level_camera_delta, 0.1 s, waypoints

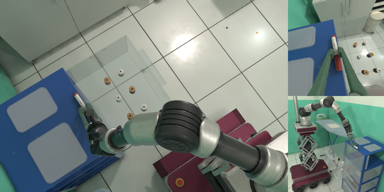R -222 1218 221, -39 72 58, 83 0 55, 15. Camera 1453, 1 98 22, 100 -1 0

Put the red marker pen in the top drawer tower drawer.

R502481501501500500485
